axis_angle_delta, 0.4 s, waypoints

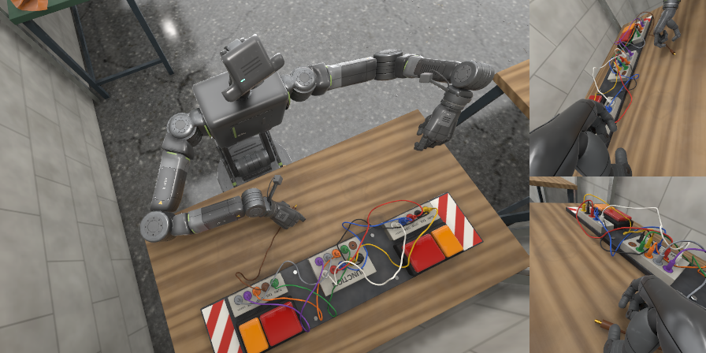R 435 23 867, -19 34 -92, 88 48 0, 15, tips 17 26 106, 17 68 108, 6 43 74, -10 40 66, -21 39 59. L 419 473 1042, 0 0 -100, -70 71 0, 15, tips 17 -25 106, 17 -68 108, 6 -43 75, -10 -40 66, -21 -39 60. Base. Camera 555 -112 1781, -30 9 -95, 41 91 -4

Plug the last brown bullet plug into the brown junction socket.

right position: -0.3 0.1 -5.3; rotation: 0.16 0.05 0.99 1.3; gripper: 1.5; thumb: 0.0 -0.1 0.0; index: 0.0 0.0 0.0; middle: 0.0 0.0 0.0; ring: 0.0 0.0 0.0; little: 0.0 0.0 0.0
left position: 0.0 0.0 0.0; rotation: 0.17 0.97 0.18 0.1; gripper: 1.6; thumb: 0.0 -0.1 0.0; index: 0.0 0.0 0.0; middle: 0.0 0.0 0.0; ring: 0.0 0.0 0.0; little: 0.0 0.1 0.0
base: 0.0 0.0 0.0
